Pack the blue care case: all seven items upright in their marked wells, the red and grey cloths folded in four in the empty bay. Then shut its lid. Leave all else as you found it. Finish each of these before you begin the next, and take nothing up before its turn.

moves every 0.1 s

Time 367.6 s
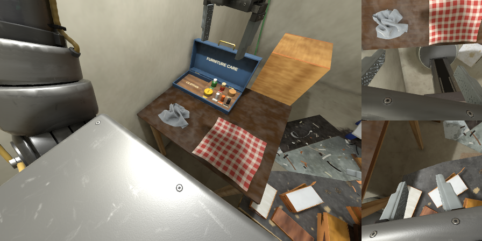C556 R658613275507587550599500486045e650541180 L527536335500600500558500418110e463467322 E535555

R499499502 B500500482
R499499503 L498500501
hold
R499500501
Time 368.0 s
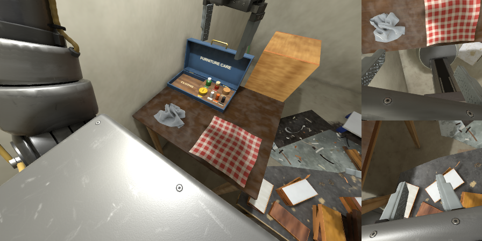C556 R658613275507587550599499487045e651540181 L527536335500600500558500418110e462467322 E535555

hold
hold
hold
E492501
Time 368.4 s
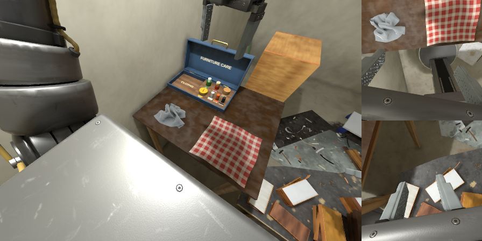C556 R658613275507587550599499486045e651541181 L527536335500600500558500418110e462467322 E535555

E468503
E436506
E410509
E401510
